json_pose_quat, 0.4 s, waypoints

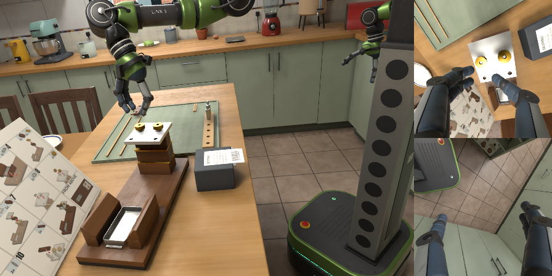R 151 -222 954, 42 -2 -91, 91 -4 42, 126, tips 0 -75 146, 12 74 147, -12 74 147. L 268 811 1103, 13 4 -99, -94 -32 -13, 31, tips 0 24 146, 12 -24 147, -12 -23 147. Base. Camera -450 1103 1386, 72 -52 -47, -63 -77 -11
{"right": {"position": [0.151, -0.222, 0.954], "rotation": [0.156, 0.707, 0.674, 0.148], "gripper": 0.126, "thumb": [0.000, -0.075, 0.146], "index": [0.012, 0.074, 0.147], "middle": [-0.012, 0.074, 0.147]}, "left": {"position": [0.268, 0.811, 1.103], "rotation": [0.055, -0.810, 0.582, -0.038], "gripper": 0.031, "thumb": [0.000, 0.024, 0.146], "index": [0.012, -0.024, 0.147], "middle": [-0.012, -0.023, 0.147]}, "base": [0.000, 0.000, 0.000]}

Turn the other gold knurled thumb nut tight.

{"right": {"rotation": [0.157, 0.707, 0.674, 0.147]}, "left": {"position": [0.285, 0.812, 1.081], "rotation": [0.073, -0.914, 0.398, -0.030], "thumb": [0.000, 0.024, 0.145]}}
